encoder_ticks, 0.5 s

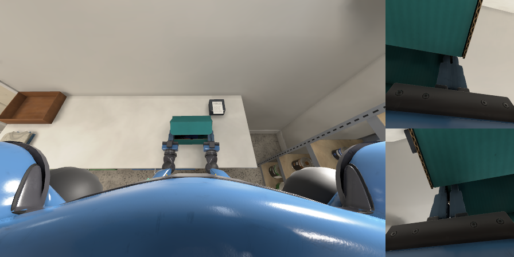R joints -36 -21 86 -118 -44 127, 449 -117 138, 100 -3 0, 3 100 1, 9. L joints -27 -22 87 -130 -36 137, 453 136 139, 100 -1 1, 1 100 -1, 3. Torso joints 811. Base. Head 0 63. Camera 93 0 897, 46 0 -89, 0 -100 0
1639,1813,3031,706,1548,3496,9,1738,1794,3043,568,1637,3602,3,811,0,0,2048,2048,2764

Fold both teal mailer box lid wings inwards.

1619,1802,3037,717,1531,3490,19,1739,1793,3046,576,1641,3597,4,811,0,0,2048,2048,2764
